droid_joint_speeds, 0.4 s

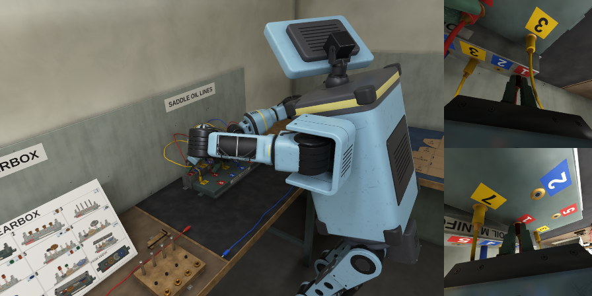R joints 94 14 -98 70 81 -38 -2, 602 37 57, 32 51 -80, -86 51 -1, 11. L joints 107 18 -114 74 57 -59 89, 665 139 90, 57 14 -81, -25 97 -1, 11. Torso joints 471. Base. Camera -239 915 760, 59 -67 -44, -77 -63 -8

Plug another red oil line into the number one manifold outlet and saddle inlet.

[0.11, 0.08, -0.04, 0.17, -0.01, 0.07, 0.14, 1.00, 0.10, 0.04, 0.00, 0.14, -0.07, -0.08, 0.09, 1.00, 0.001, 0.000, 0.000, 0.000]
